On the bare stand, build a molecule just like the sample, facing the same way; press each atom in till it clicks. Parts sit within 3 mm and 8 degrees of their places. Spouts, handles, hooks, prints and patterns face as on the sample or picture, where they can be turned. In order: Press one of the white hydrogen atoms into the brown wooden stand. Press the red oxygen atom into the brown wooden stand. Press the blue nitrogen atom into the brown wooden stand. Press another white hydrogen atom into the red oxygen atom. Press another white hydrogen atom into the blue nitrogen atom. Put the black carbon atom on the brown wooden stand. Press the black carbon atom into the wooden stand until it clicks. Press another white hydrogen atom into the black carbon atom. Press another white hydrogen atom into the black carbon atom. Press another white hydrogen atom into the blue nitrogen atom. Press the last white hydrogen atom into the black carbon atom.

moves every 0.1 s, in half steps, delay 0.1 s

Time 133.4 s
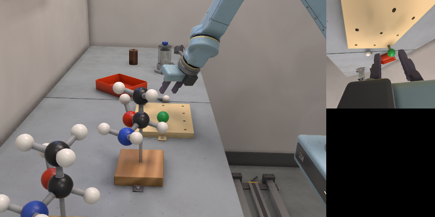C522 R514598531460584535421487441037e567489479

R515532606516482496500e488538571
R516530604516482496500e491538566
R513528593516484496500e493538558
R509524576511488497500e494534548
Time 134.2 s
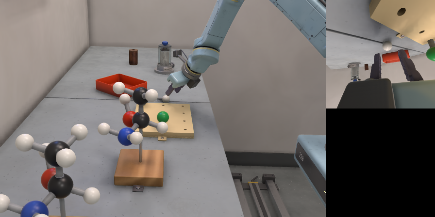C522 R517608561457581540431500427037e564501499

hold
R500500500
R497506503
R491514508
R484524512
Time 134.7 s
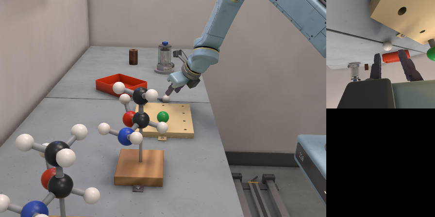C522 R517609561457581541431500427037e563503500

R479530515
R481530515
R484526512
R490518507
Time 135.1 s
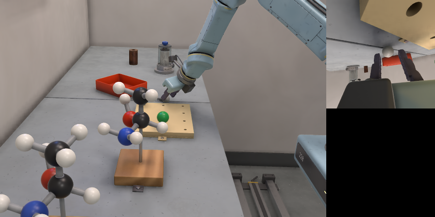C522 R513615565457581541431500427037e560509503

R493510504
R496506501
R496504499
hold
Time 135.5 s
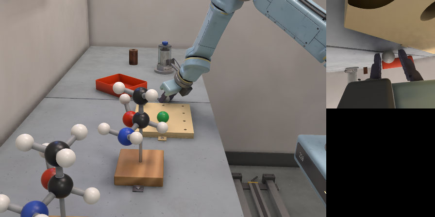C522 R511617565457581541431500427037e558511503

hold
R500498500500500500463
hold
hold
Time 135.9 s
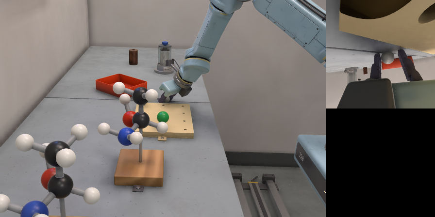C522 R511617565457581541431500427028e559511503

hold
hold
hold
hold
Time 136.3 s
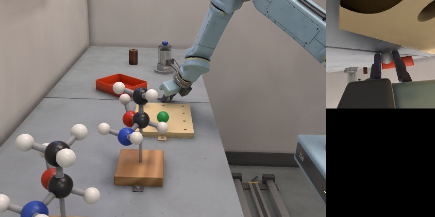C522 R511617565457581541431500427024e559511503

hold
R500486492502494501500
R501472484504488499500
R498464464507480498500
R492464448509472498500
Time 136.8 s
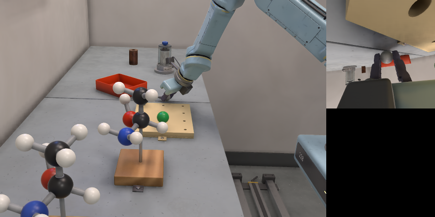C522 R511613563455580540436502423024e560506500

R492466435509466498500e511464463
R491466431509464498500
R490466428509464498500
R488468426511464499500
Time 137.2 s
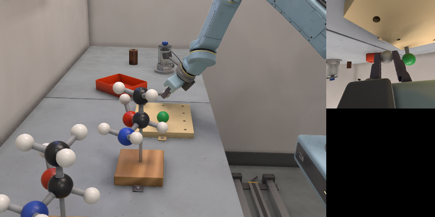C522 R510606551448578534454508411024e561500493

R490468428511464499500
R490466426509464498500
R491464429509464498500
R492464427509462498500
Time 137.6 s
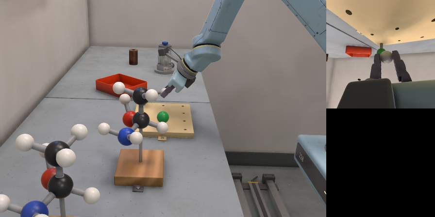C522 R507598533440577523483516403024e565492482

R493464429511462499500
R493462429511464499500
R493462429509464498500
R493460429509464498500e537470480
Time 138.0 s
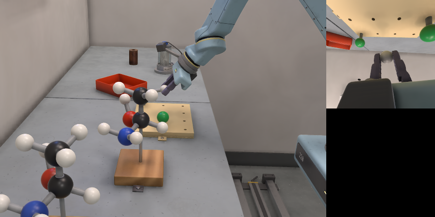C522 R505590517436576512510524403024e571485475

R493460429509464498500
R493462429511464499500
R492464427511462499500
R493466429509464498500
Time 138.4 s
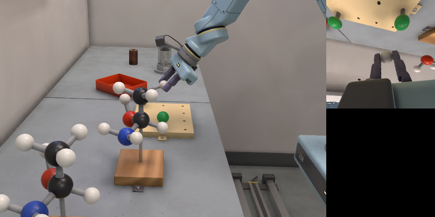C522 R503582501435576500537531412024e578479470

R491466429509464498500
R492466427511464499500
R493468425511464499500
R490468426509464498500
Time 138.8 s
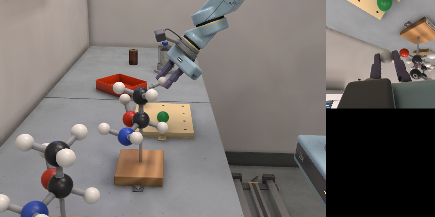C522 R502574486438578488559536428024e583476464

R491470424509462498500
R491472424511464499500
R491474431511466499500
R491478437509470498500
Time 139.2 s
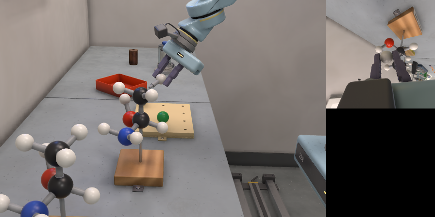C522 R499568470443580478576540449024e585474459

R492486450504478499500
R492494464502486499500
R495498482502492499500
hold
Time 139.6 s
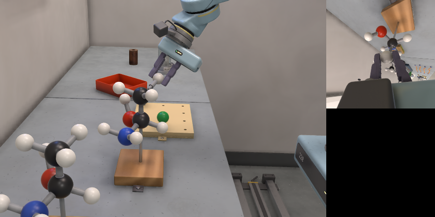C522 R498565460448581473583541463024e585474456

hold
hold
R497500497
R493500494
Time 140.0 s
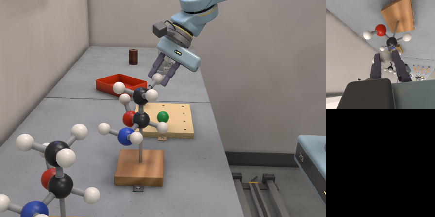C522 R498565460448581473583541463024e585474456

R492502491
R495504490
R495504490
R495504490
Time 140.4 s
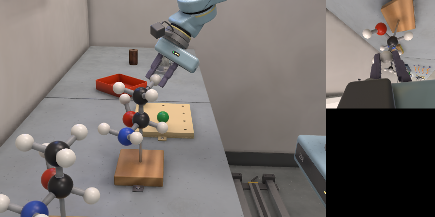C522 R496566458448581473583541463024e584474455

R493504490
R492506485
R493506488
R494504492
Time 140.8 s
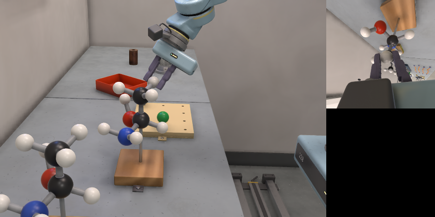C522 R495567456448581473583541463024e583475454

R493504490
R491506487
R490508485
hold
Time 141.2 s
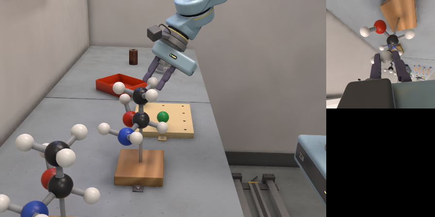C522 R495567456448582474583541463024e583475454

R495506490
R497502497
R500500500
R501500502
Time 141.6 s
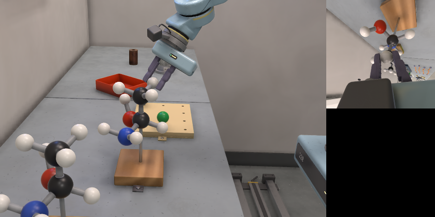C522 R495567456448581474583541463024e583475454

hold
hold
R501500502500500500512
hold
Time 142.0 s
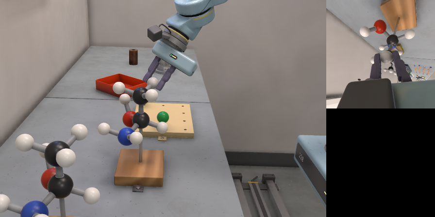C522 R495567456448581474583541463025e583475454

hold
R500500500
R500498500
R498496501
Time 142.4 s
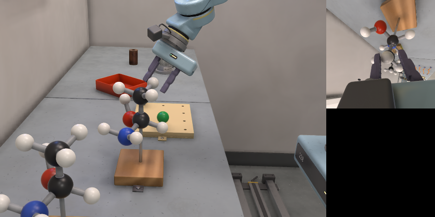C522 R495566456448581474583541463037e583475454

R501486504
R508472509
R519452512500500500535
R531432515
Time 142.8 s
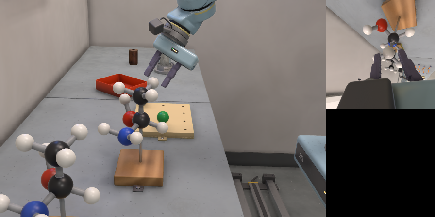C522 R497560458448581474583541463039e588473454

R537420517
R538416519
R530430517
R521450512
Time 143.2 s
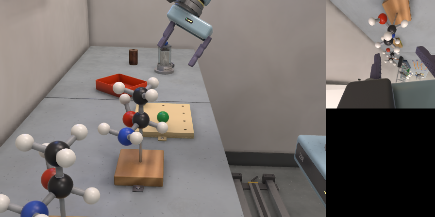C522 R504544462448581473583541463072e601468455

R512472508
R505488504
hold
hold
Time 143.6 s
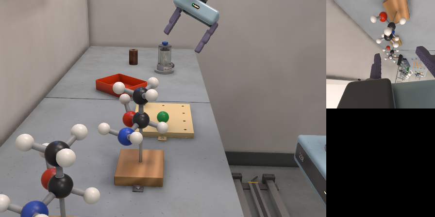C522 R506540463448581473583541463072e605467455

hold
hold
hold
hold
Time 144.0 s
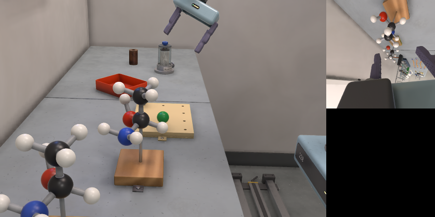C522 R506540463448581473583541463072e604467455

hold
hold
hold
hold
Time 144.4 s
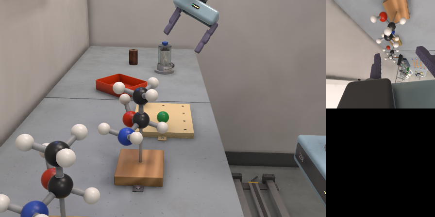C522 R506540463448581473583541463072e604467455

done
